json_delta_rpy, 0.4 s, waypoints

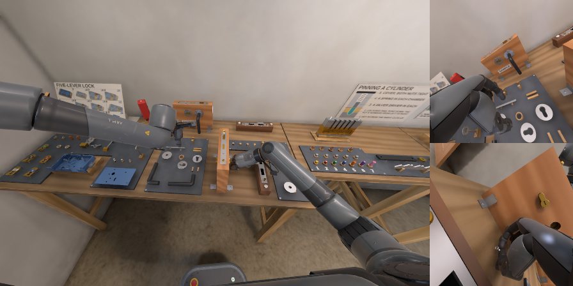R 556 -148 -6, 34 22 -91, -11 98 19, 0, tips 17 37 107, 24 51 109, 6 44 70, -13 40 62. L 608 120 164, 0 0 -100, -99 -12 0, 25, tips 17 -18 123, 26 -75 125, 6 -44 74, -13 -40 67. Base. Camera 131 -6 612, 70 -5 -71, -7 -100 0

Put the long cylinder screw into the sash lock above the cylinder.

{"right": {"position": {"x": -0.1, "y": -2.1, "z": 6.0}, "rotation": {"roll": -0.1, "pitch": 0.0, "yaw": 0.0}, "thumb": {"thumb_x": 1.0, "thumb_y": 3.5, "thumb_z": -1.4}, "index": {"index_x": 0.0, "index_y": -3.6, "index_z": -1.5}, "middle": {"middle_x": 0.0, "middle_y": 0.0, "middle_z": -3.0}, "ring": {"ring_x": 0.0, "ring_y": 0.0, "ring_z": -3.0}}, "left": {"position": {"x": 0.4, "y": -0.2, "z": -0.2}, "grip": 0.27, "thumb": {"thumb_x": 0.1, "thumb_y": -0.2, "thumb_z": 0.0}, "index": {"index_x": -0.1, "index_y": 0.1, "index_z": 0.0}, "middle": {"middle_x": 0.0, "middle_y": 0.0, "middle_z": 0.1}, "ring": {"ring_x": -0.1, "ring_y": 0.0, "ring_z": 0.1}}}
